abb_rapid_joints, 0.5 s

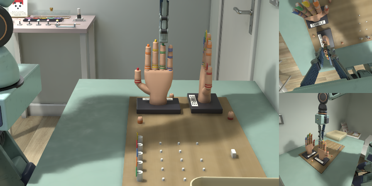R joints -36 27 4 88 -2 64 36, 441 329 253, 0 0 -100, 7 -100 0, 14. Torso joints 354. Base. Camera 456 -952 546, -6 93 -35, 100 7 0
MoveAbsJ [-35.9,27.4,3.7,88.1,-1.8,64.5,36.1], vmax, fine, tool0;
g_MoveTo 13.8;
Set_torso [353.9];
Set_base [0.0,0.0,0.0];

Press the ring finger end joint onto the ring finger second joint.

MoveAbsJ [-35.9,29.3,3.7,89.4,-1.9,61.6,36.1], vmax, fine, tool0;
g_MoveTo 0.0;
Set_base [-0.1,-0.1,0.0];
